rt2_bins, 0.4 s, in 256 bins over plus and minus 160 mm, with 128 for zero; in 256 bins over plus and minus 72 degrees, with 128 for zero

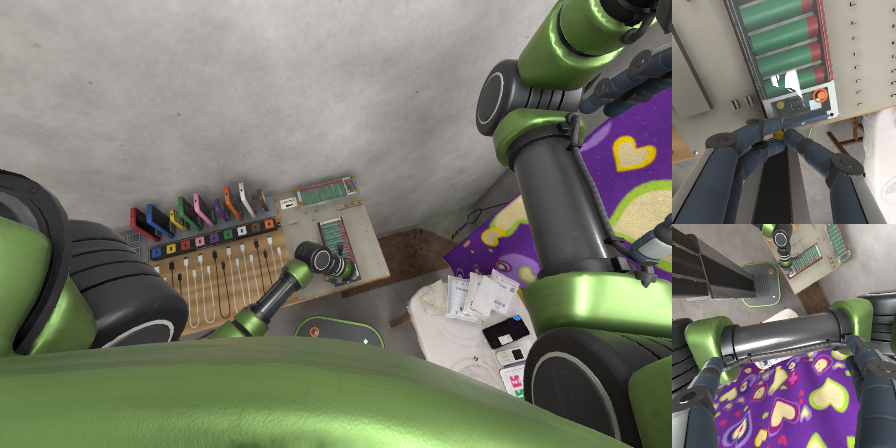R 272 -206 1622, 0 0 -100, 100 0 0, 126, tips 0 -75 146, 12 74 147, -12 74 147. L 302 32 902, 1 -1 -100, 8 -100 1, 0, tips 0 8 144, 12 -10 146, -12 -5 145. Base. Head 10 66. Camera 92 11 1814, 40 7 -91, 17 -99 0

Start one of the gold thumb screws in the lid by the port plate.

0 128 128 128 128 128 128 0 128 128 128 128 128 128 128 128 128 125 129 127 129 128 57 255 128 128 128 128 128 128 128 128 128 128 128 128 128 128
